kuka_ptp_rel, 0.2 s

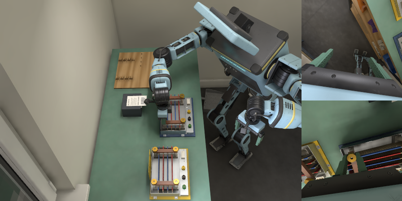R joints 115 15 -78 69 82 -98 97, 605 -80 91, -1 0 -100, -69 -72 1, 26. L joints 141 65 -92 118 106 -101 54, 429 316 201, -1 0 -100, 0 -100 0, 110. Torso joints 358. Base. Camera 1243 714 1445, -38 -53 -76, -76 64 -7

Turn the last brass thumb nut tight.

R: PTP_REL {A1 -0.36, A2 -0.06, A3 0.62, A4 0.05, A5 -0.57, A6 -0.31, A7 22.73}
R: GRIP(0.0)
